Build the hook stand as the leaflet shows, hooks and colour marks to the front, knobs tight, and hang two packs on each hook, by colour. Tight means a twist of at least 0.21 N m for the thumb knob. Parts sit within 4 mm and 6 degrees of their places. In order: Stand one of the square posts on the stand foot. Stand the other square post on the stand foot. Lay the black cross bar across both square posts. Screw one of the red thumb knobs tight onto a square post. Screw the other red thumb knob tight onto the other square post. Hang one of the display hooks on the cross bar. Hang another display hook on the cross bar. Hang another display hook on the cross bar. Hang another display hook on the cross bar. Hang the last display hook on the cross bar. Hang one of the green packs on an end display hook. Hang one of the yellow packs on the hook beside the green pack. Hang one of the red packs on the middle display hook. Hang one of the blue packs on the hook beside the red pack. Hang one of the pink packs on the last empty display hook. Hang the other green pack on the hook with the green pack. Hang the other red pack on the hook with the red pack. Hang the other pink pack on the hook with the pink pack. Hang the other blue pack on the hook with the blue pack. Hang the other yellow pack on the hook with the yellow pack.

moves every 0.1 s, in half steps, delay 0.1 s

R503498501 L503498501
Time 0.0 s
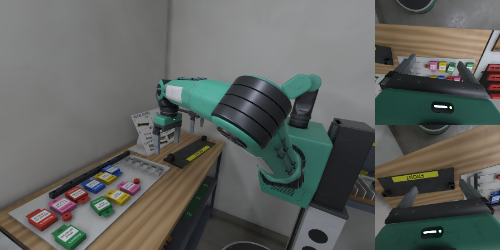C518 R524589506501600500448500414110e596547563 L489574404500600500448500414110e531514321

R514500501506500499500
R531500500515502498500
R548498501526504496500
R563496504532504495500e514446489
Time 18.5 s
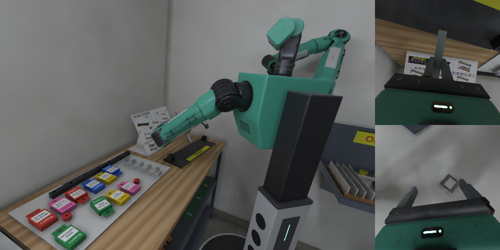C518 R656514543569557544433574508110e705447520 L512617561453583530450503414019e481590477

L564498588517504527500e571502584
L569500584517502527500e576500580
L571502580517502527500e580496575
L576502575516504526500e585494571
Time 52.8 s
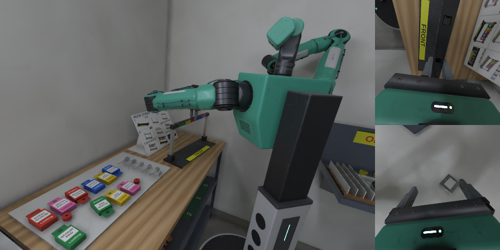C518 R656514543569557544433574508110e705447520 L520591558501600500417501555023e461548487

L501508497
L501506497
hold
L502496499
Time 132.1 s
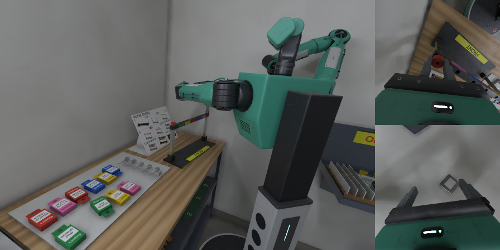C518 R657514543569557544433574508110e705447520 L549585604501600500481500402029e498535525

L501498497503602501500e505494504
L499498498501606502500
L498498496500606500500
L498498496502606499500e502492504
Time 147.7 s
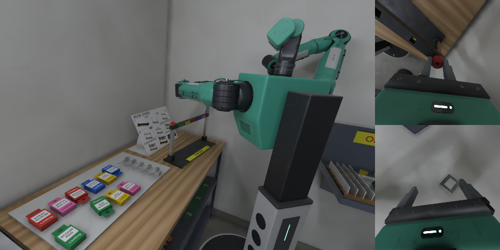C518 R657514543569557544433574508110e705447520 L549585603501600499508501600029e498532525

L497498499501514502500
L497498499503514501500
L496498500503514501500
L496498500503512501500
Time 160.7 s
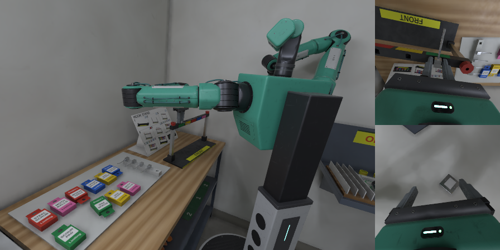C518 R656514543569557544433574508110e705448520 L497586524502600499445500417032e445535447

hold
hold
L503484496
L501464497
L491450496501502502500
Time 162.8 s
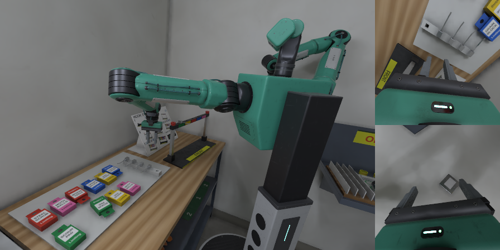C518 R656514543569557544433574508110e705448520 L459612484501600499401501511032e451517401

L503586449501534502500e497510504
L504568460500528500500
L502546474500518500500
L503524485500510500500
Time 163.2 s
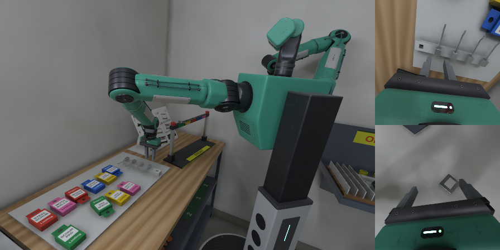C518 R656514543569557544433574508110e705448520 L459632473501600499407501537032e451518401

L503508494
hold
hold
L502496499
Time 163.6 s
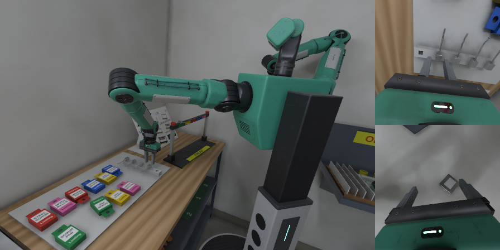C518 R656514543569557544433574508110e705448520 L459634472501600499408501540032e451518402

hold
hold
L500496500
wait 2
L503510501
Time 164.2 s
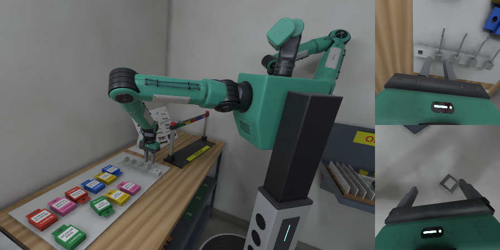C518 R656514543569557544433574508110e705448520 L459634472501600499408501540032e451518402

L501522502501502502500
L501528502
L502528499
L504522498
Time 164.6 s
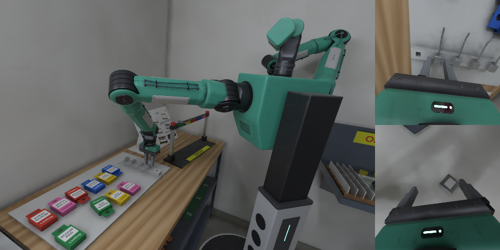C518 R656514543569557544433574508110e705448520 L459640473501600500409501541032e449521405

L503514496
L503506496
hold
L502498499
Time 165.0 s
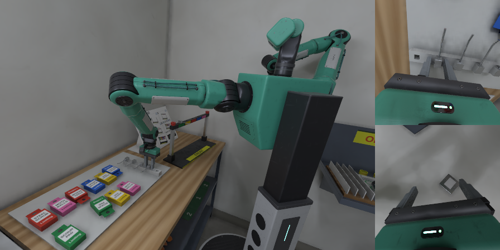C518 R656514543569557544433574508110e705448520 L459642472501600500409501541032e449522406

hold
L503498501501500502468
hold
L502498499500500500500
hold
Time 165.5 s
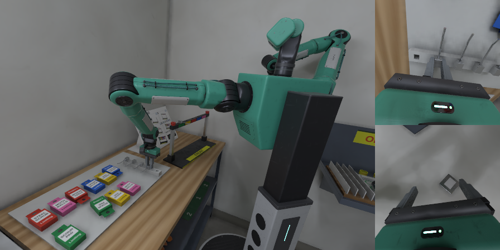C518 R656514543569557544433574508110e705448520 L459642473500600500409500541017e449522406

L502494499
L504482498
L504466498
L504456498
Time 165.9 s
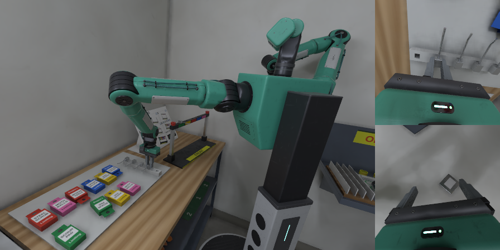C518 R656514543569557544433574508110e705448520 L459639473500600500409500541017e450520405

L501448497
L504440498
L507430501500496500500
L515418508500490500500
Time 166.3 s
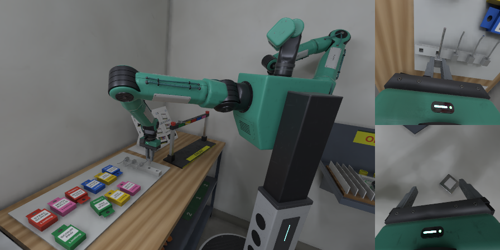C518 R656514543569557544433574508110e705448520 L459628473500600500408500540017e452516400

L524410517500484500500e513490473
L533404524500478500500e510498477
L535400527500474500500
L536402531499472498500
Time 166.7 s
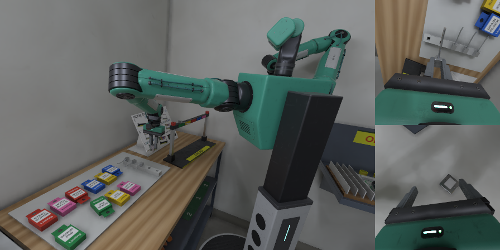C518 R656514543569557544433574508110e705447520 L464608477500600500404500527017e455513394

L538404534499470498500
L538406539500468500500
L538408543500466500500
L542412550499464498500
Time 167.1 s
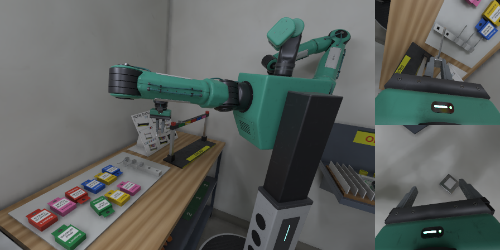C518 R656514543569557544433574508110e705447520 L471588485500600500400500505017e454515394

L543416556499462498500
L545424564500460500500
L551434571500456500500
L555450579500454500500
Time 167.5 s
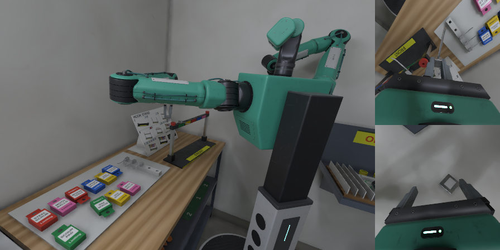C518 R656514543569557544433574508110e705447520 L481569500500600499404500471017e447523414

L558464585500452500500
L561484586499452498500e495528633
L563502586500454500500e503522627
L564520584500456500500e514526621
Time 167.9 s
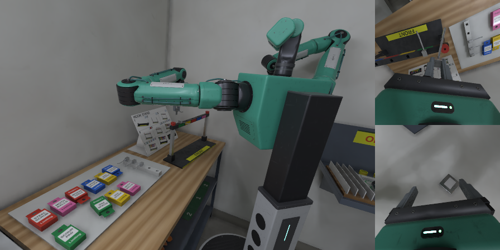C518 R656514543569557544433574508110e705447520 L491565517501600499418500443017e444529436

L562534580502460499500e521532609
L556542572502466499500e523530592
L549546563503470501500
L537534544503478501500
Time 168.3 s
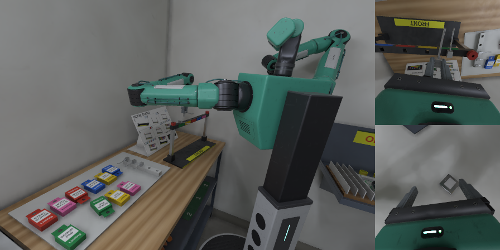C518 R656514543569557544433574508110e705447520 L505574536500600499439499421017e449536464

L526524527500486500500
L513512511500492500500
hold
L501498497
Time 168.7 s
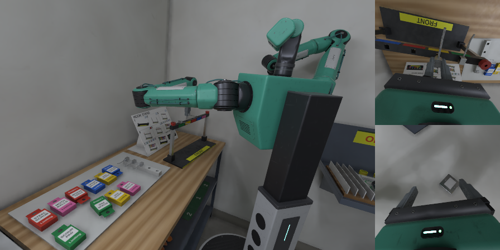C518 R656514543569557544433574508110e705447520 L508578540500600499445499416017e451539469

hold
L502498499
hold
hold
hold
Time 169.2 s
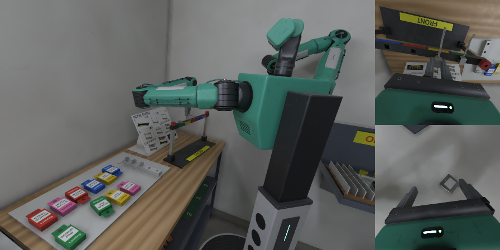C518 R656514543569557544433574508110e705447520 L508578541500600499445499417017e451539469

hold
L501502497
L501506497
L501508497501500497500
L500508496
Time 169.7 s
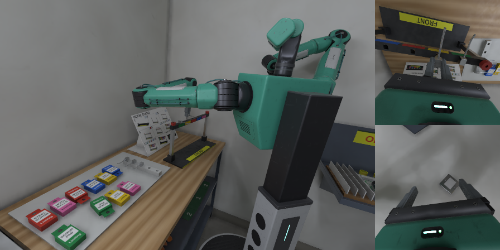C518 R656514543569557544433574508110e705447520 L508579540501600499445500417017e451539469

L500508496
L503510496
L503510496
L502510499
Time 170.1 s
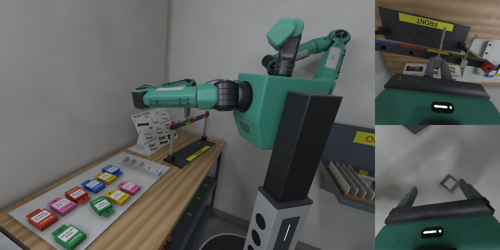C518 R656514543569557544433574508110e705447520 L507581540502600499445500417017e450540467

L502510499
L503510496
L503508496
L503508496
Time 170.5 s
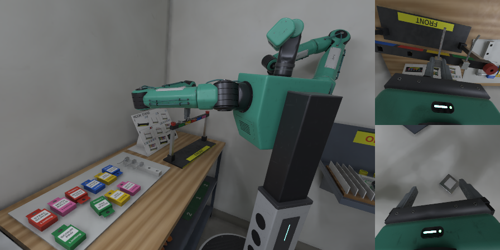C518 R656514543569557544433574508110e705447520 L507584540501600499445500417017e450541467

L504508498
L502510499
L502508499
hold
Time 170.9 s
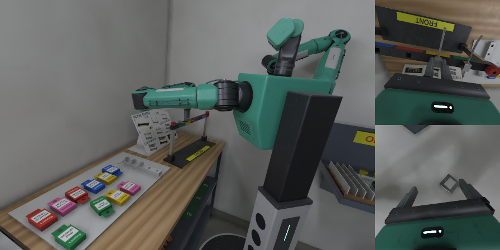C518 R656514543569557544433574508110e705447520 L507586540502600499445500417017e450542467

L503500496
hold
hold
L501500497500500500515
hold
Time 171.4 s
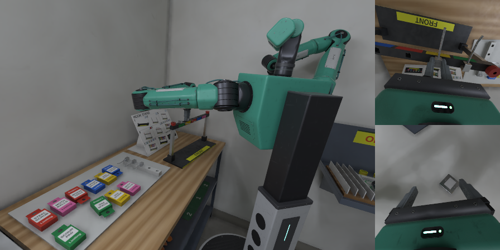C518 R656514543569557544433574508110e705447520 L507586540501600500445500417031e450542467

hold
hold
L504490498
L504474498
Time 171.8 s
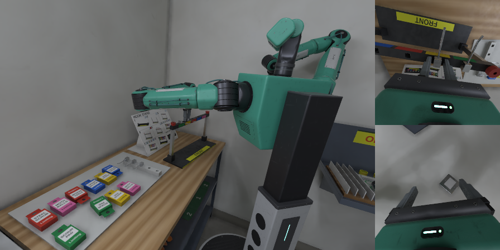C518 R656514543569557544433574508110e705447520 L507586540501600499445500417032e450542467

L496458497500502500500
L483448489500506500500
L461450477500512500500
L436464464500522500500
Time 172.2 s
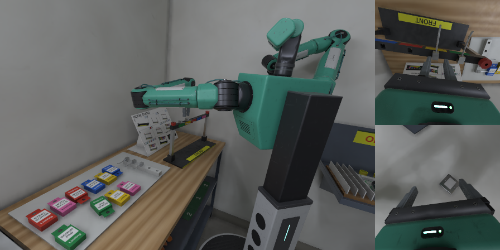C518 R656514543569557544433574508110e705447520 L505577539501600500442500418032e450539466

L416484452500530500500
L408500445500536500500e477476401
L409512442501538502500e484474400
L413524442501538502500
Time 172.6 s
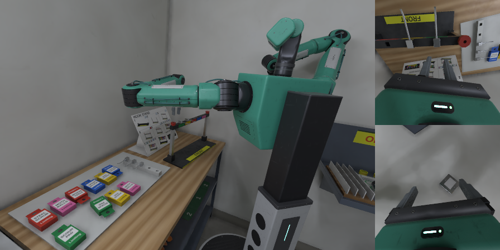C518 R656514543569557544433574508110e705447520 L484576526502600500422501437032e445532442

L419536441500540500500
L425548440500540500500
L432558439501538502500
L441564439501538502500
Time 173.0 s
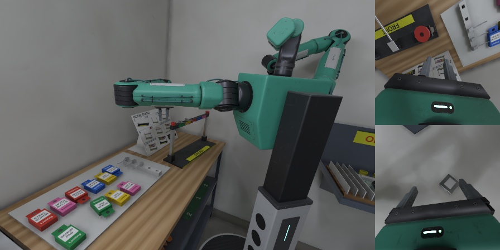C518 R656514543569557544433574508110e705447520 L467586513502600499408501462032e445528422

L446570440501538502500
L451576440501538502500
L456578442501538502500
L460580442501538502500
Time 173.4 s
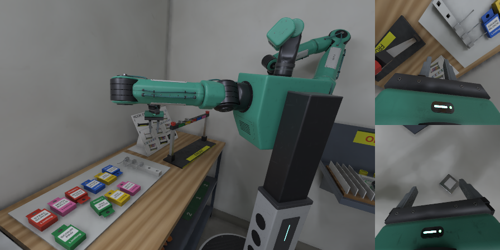C518 R656514543569557544433574508110e705447520 L456603500501600500401501490032e448523410

L467584441500538500500
L471586441500538500500
L474584441501538502500
L478578441501538502500
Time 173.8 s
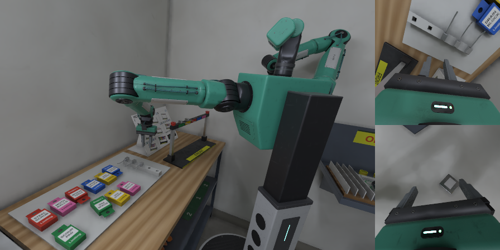C518 R656514543569557544433574508110e705448520 L449622487501600500402501519032e449520407

L483568446501536502500
L489548461500528500500
L494528476500518500500
L501510488
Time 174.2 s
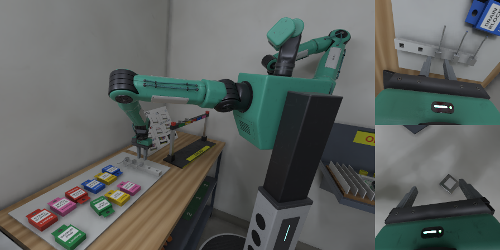C518 R656514543569557544433574508110e705448520 L446634478501600500408501539032e449519406

L502500495
hold
hold
L503508501501502502500
L501520502
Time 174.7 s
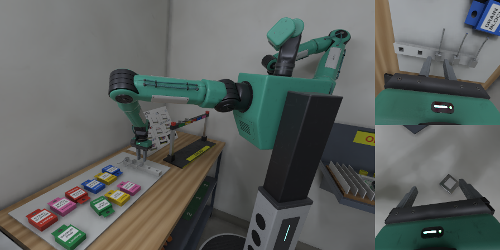C518 R656514543569557544433574508110e705448520 L446634478501600500408501540032e449519406

L501526502
L502526499
L504522498
L504514498
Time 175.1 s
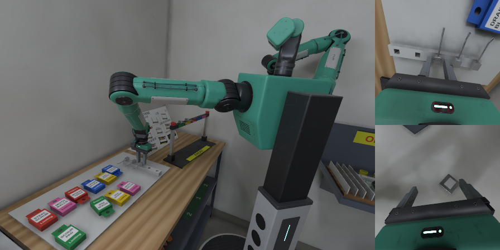C518 R656514543569557544433574508110e705448520 L446641478500600500409500541032e448523409

L504506498
hold
hold
L502496499502500499468
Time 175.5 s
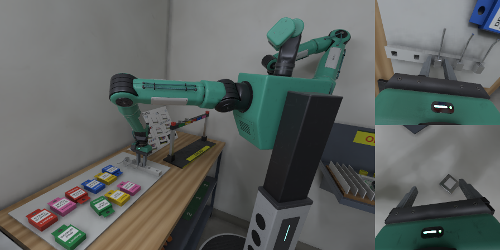C518 R656514543569557544433574508110e705448520 L446642478500600500409500541032e448523410

hold
hold
hold
L502496499
L502482499
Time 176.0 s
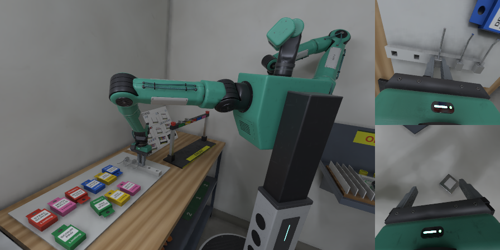C518 R656514543569557544433574508110e705448520 L446642478501600501409501541017e448523410

L502466499
L504454498
L504448498e507484474
L505438502
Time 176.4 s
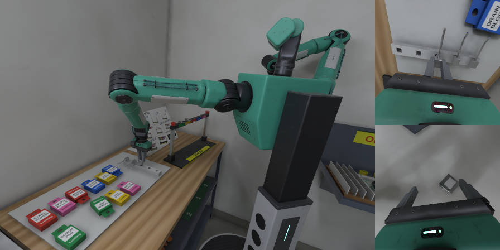C518 R656514543569557544433574508110e705447520 L446633478501600501409500541017e449519405

L505432509500496500500
L512434527498488501500
L519436553500482500500
L525438573500476500500
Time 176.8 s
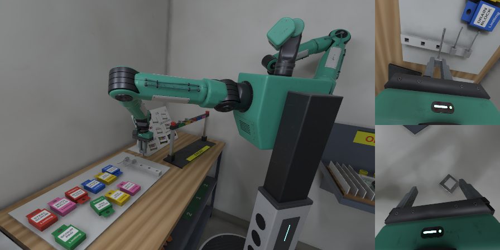C518 R656514543569557544433574508110e705447520 L448619485500600501406500533017e450518403

L528440583500472500500
L531438585500470500500
L533436584500468500500
L532436583500468500500
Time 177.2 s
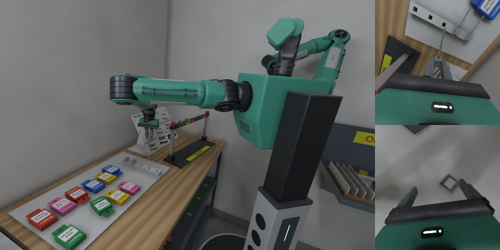C518 R656514543569557544433574508110e705447520 L453608501500600500401500514017e448523410

L534436582500468500500
L536436582500468500500
L540438581500468500500
L544440579500466500500
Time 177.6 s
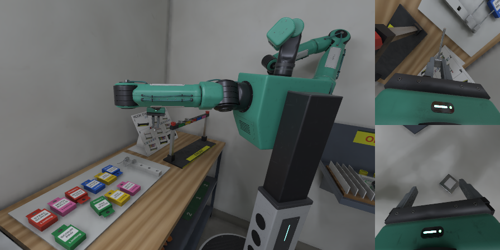C518 R656514543569557544433574508110e705447520 L459594520500600500401500490017e445530425

L549440576500466500500e503516591
L557442574500464500500
L565446572500462500500
L575452565500462500500
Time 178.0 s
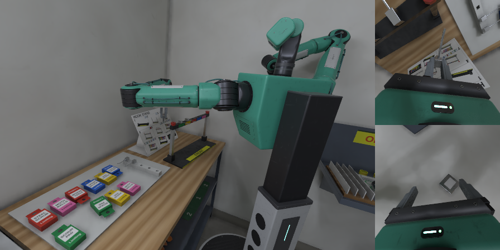C518 R656514543569557544433574508110e705447520 L471581539500600499408500460017e446535450

L582458561500462500500
L590470552500462500500
L598478541500462500500
L604490531502464499500e528504575
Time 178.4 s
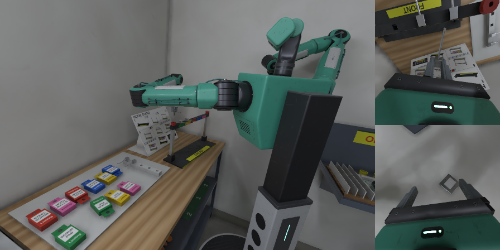C518 R656514543569557544433574508110e705447520 L490574551500600499423500436017e451537469

L607500523502466499500
L604506513500470500500
L596512506500474500500
L571512501500480500500
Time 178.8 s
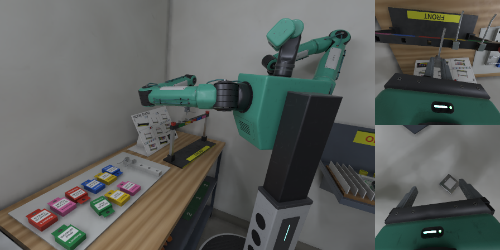C518 R656514543569557544433574508110e705448519 L512575556500600500440500420017e457540483

L547508500499488498500
L521504498501494497500
L507500496
hold
